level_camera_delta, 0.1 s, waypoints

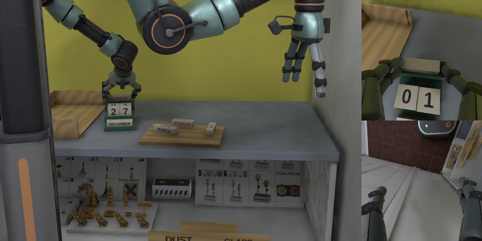R 258 231 1044, 0 100 0, -20 0 98, 126, tips 0 -75 146, 12 74 147, -12 74 147. L -220 423 1742, -17 72 68, 98 8 16, 73, tips 0 46 146, 12 -45 147, -12 -45 147. Base. Camera 519, 0 29 96, 100 1 0

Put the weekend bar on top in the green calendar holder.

R500500499500500500500 L500500500500500500505t500503500i500497500m500497500 B500500499
